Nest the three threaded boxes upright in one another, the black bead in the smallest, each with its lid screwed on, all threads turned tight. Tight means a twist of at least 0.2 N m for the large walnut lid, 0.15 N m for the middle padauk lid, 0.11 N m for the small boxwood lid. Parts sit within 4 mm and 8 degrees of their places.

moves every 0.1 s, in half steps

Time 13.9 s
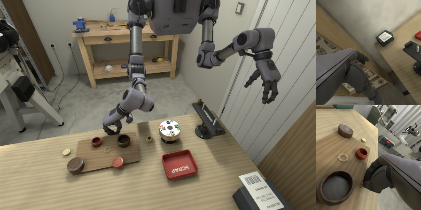C540 R450644369500600500400500495008t514535624i522560625m505557624r489540564l473538557e472608452 L609594384500600500473500596096t515512623i526395624m505394625r489460566l473462560e574593464

R500478502r500500497l500500498
R500452500t501511497i499493498l500500498
R500422498500498500500r500500497l500500498
R502408498500496500500l500500498
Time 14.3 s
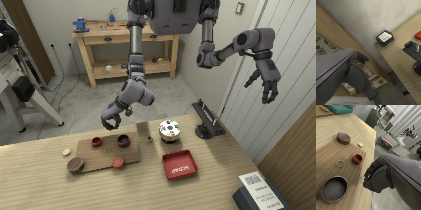C540 R451632370500600500400500494008t514535624i522560625m505557625r489540560l473538555e472607450 L609594384500600500473500596096t515512623i526395624m505394625r489460566l473462560e574593464

R512416498500486502500r500501497l500501498
R524432495500472502500
R537464493502456500500r500501498l500501498
R547482489502442500500
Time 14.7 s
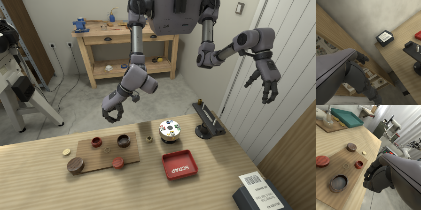C540 R457620368500600500405500470008t514535624i522560625m505557625r488541557l473539552e474606449 L609594384500600500473500596096t515512623i526395624m505394625r489460566l473462560e574593464

R555494487500434500500r500501498l500501498
R560498486498430500500
R559502488500430500500
R558502486500430498500
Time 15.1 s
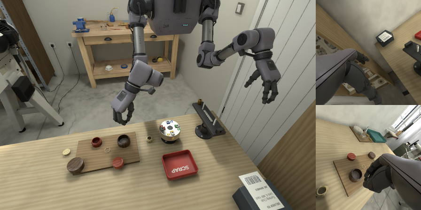C540 R469620366499600501432500427008t514535624i522560625m505557625r488542556l472540551e479609455 L609594384500600500473500596096t515512623i526395624m505394625r489460566l473462560e574593464

R556502487500430498500
R560500486500428498500
R560500486498428498500
R558500486498428498500
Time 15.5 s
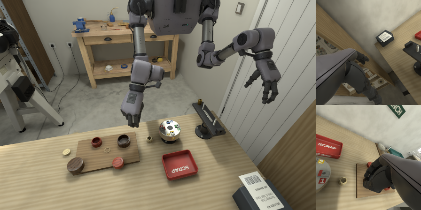C540 R480620363499600500471500404008t514535624i522560625m505557625r488542556l472540551e480610457 L609594384500600500473500596096t515512623i526395624m505394625r489460566l473462560e574593464

R558502486500428498500
R556504485500434498500
R545522489500446498500
R531544494500462498500
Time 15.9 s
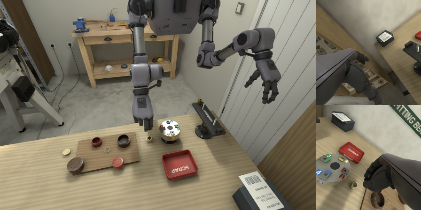C540 R492623360499600500522500403008t514535624i522560625m505557625r488542556l472540551e479610456 L609594384500600500473500596096t515512623i526395624m505394625r489460566l473462560e574593464

R516556497502480498500
R504550499
R500530500500500500500
R500512502
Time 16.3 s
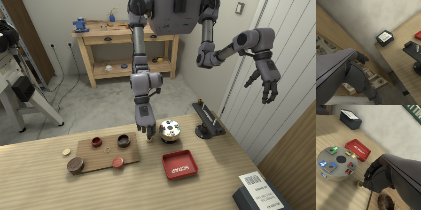C540 R494631360499600500527500404008t514535624i522560625m505557625r488542556l472540551e478611458 L609594384500600500473500596096t515512623i526395624m505394625r489460566l473462560e574593464

hold
hold
hold
R498516502
R497532505
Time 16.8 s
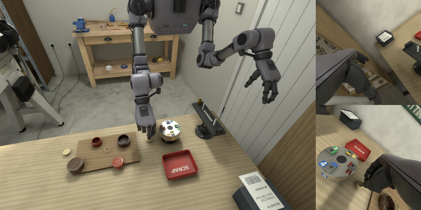C540 R494633360500600500527500404008t514535624i522560625m505557625r488542556l472540551e478611458 L609594384500600500473500596096t515512623i526395624m505394625r489460566l473462560e574593464

R497536505
R498528502
R498514500
hold
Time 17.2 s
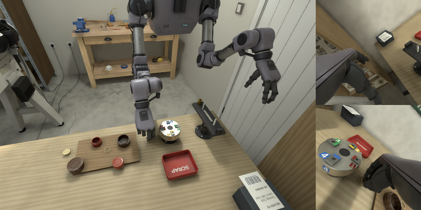C540 R493638361500600500527500404008t514535624i522560625m505557625r488542556l472540551e477612461 L609594384500600500473500596096t515512623i526395624m505394625r489460566l473462560e574593464

R500500500
Rt501510497i499492497r500501500l500501500
Rt500508498i500494498m500497499
Rt500503499i500498499m500499499r500500501l500499500
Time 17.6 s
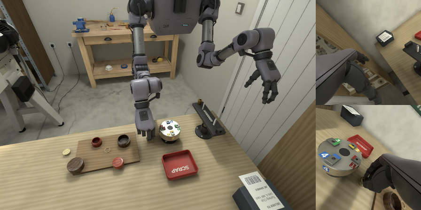C540 R493638361500600500527500404009t514535625i522559625m505557625r488543556l472540551e477612461 L609594384500600500473500596096t515512623i526395624m505394625r489460566l473462560e574593464

Rt501500500i500501500m500501500r500499500l500499500
Rt501500500i500501500
Rt500499500i500501500m500501500
Ri500501500m500501500
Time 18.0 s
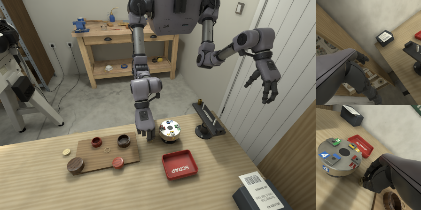C540 R493638361500600500527500404012t514533625i522561625m505559625r488542556l472539551e478612461 L609594384500600500473500596096t515512623i526395624m505394625r489460566l473462560e574593464

Rt500497500i500503500m500503500
Rt500494499i501506500m500507500r500499503l500499502
Rt501491499i501509500m500510500r500499505l500499504
Rt501490500i501510500m500511500r500498506l500499505
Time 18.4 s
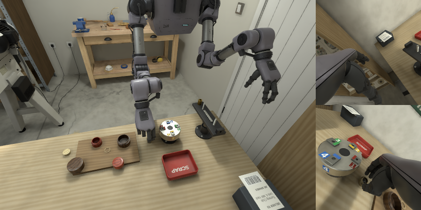C540 R493638361500600500527500404023t514528624i522567625m505565625r488541558l473538553e478612461 L609594384500600500473500596096t515512623i526395624m505394625r489460566l473462560e574593464

Rt501492500i501508500m500509500r500499506l500499505
Ri500504500r500499505l500499504
Rl500500503
Rr500500502l500500502
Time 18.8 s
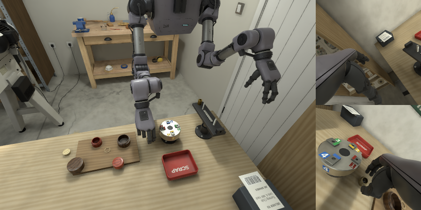C540 R493638361500600500527500404039t515520624i523574625m505574625r489540565l473538559e478612461 L609594384500600500473500596096t515512623i526395624m505394625r489460566l473462560e574593464

R500496500
R500478500
R500452500
R493430497
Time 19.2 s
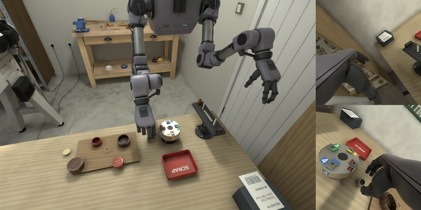C540 R493634361500600500527500404039t515520624i523574625m505574625r489540566l473538559e478612459 L609594384500600500473500596096t515512623i526395624m505394625r489460566l473462560e574593464

R485420497
R460436492
R432462487
R409484484
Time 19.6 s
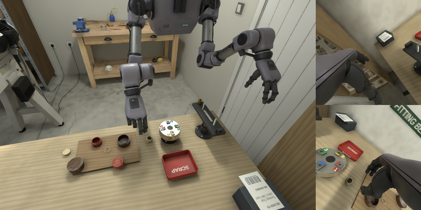C540 R482620359499600500527500404039t515520624i523574625m505574625r489540566l473538559e469609453 L609594384500600500473500596096t515512623i526395624m505394625r489460566l473462560e574593464

R402494481
R396500482
R396500482500500498500
R394502481
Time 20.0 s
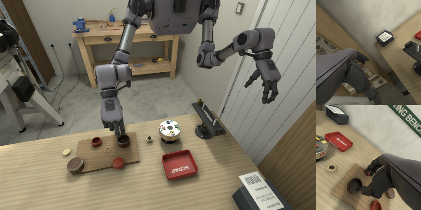C540 R461620354500600500528500404039t515520624i523574625m505574625r489540566l473538559e447603452 L609594384500600500473500596096t515512623i526395624m505394625r489460566l473462560e574593464

R396500480
R396500480
R394500481
R396500480
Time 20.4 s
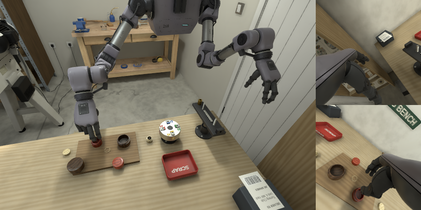C540 R439620350500600500528500404039t515520624i523574625m505574625r489540566l473538559e430593451 L609594384500600500473500596096t515512623i526395624m505394625r489460566l473462560e574593464

R396498480
R394498481
R398500482
R400504481
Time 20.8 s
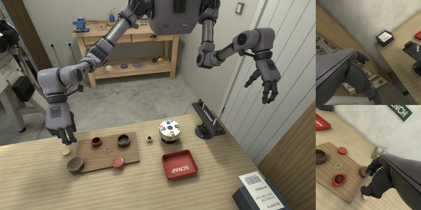C540 R416620345501600500528500404039t515520624i523574625m505574625r489540566l473538559e422584448 L609594384500600500473500596096t515512623i526395624m505394625r489460566l473462560e574593464

R411512483
R434538489
R464562493
R489566498
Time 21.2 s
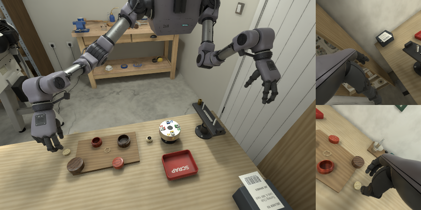C540 R404629343501600500528500404039t515520624i523574625m505574625r489540566l473538559e424579442 L609594384500600500473500596096t515512623i526395624m505394625r489460566l473462560e574593464

R500554498
R500530500
R502510500
hold
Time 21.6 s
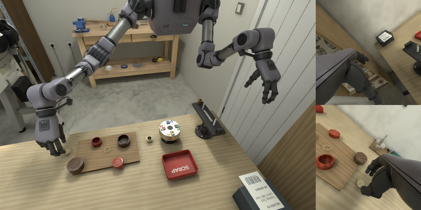C540 R404634343500600500527500404039t515520624i523574625m505574625r489540566l473538559e426580440 L609594384500600500473500596096t515512623i526395624m505394625r489460566l473462560e574593464

hold
hold
hold
R500516500
R500532500
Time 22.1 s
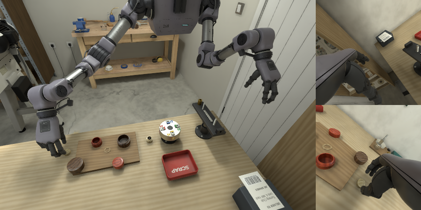C540 R404637343500600500528500404039t515520624i523574625m505574625r489540566l473538559e427580440 L609594384500600500473500596096t515512623i526395624m505394625r489460566l473462560e574593464

R502534500
R500530498
R500528498
R500526500
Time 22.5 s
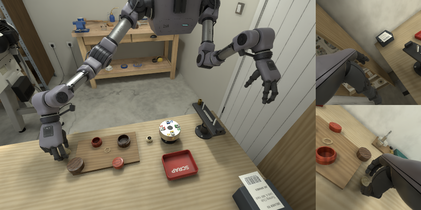C540 R404643343501600500528500404039t515520624i523574625m505574625r489540566l473538559e430580437 L609594384500600500473500596096t515512623i526395624m505394625r489460566l473462560e574593464

R500516500
hold
R500500500
hold
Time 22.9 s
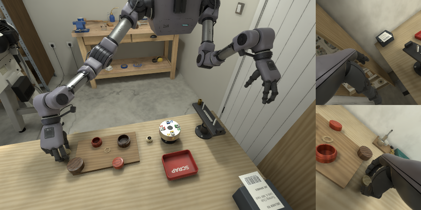C540 R404645343500600500528500404039t515520624i523574625m505574625r489540566l473538559e431579436 L609594384500600500473500596096t515512623i526395624m505394625r489460566l473462560e574593464

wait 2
Rt500503500i500497500m500497500
Rt500506500i499493500m500494500
Rt500510500i499490500m500491500
Rt500511500i499490500m500490500
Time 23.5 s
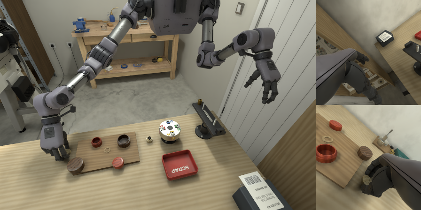C540 R404644343500600500527500404028t515525624i522568625m505569625r489540566l473538559e431579436 L609594384500600500473500596096t515512623i526395624m505394625r489460566l473462560e574593464

Rt500505499i500497499m500498499
Rt501516495i499493497m500495497r500501498l500500498
Rt503527490i499487495m500490495r500500497
Rt503528489i499485495m500488495r500500497l500500497
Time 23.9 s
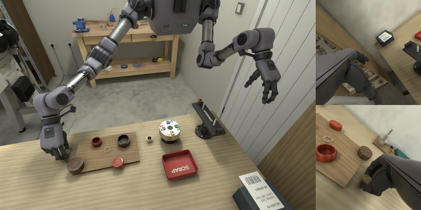C540 R404645343500600500527500404022t515529624i522567625m505566624r489540564l473538558e431579436 L609594384500600500473500596096t515512623i526395624m505394625r489460566l473462560e574593464

R502486500t503527490i499484495m500487495r500500497
R502462500i499483495m500486495r500500497l500500498
R500436500r500500497l500500498
R500414500m500487495r500500497l500500498
